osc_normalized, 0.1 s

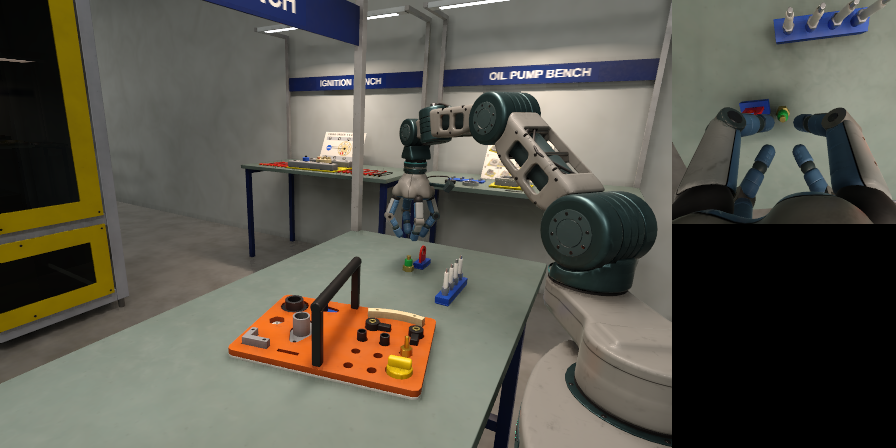R 551 -423 115, 0 0 -100, 76 65 0, 42, tips 0 -31 157, 31 0 157, 0 31 157, -31 0 157. Base. Camera 131 551 413, 55 -80 -26, -82 -57 1

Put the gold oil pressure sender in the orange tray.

[0.005, -0.006, -0.051, 0.001, 0.001, 0.013, 0.50, 0.000, 0.006, -0.006, -0.022, 0.000, -0.004, 0.000, -0.012, -0.006, 0.017, 0.000, -0.006, 0.000, 0.000, 0.000]
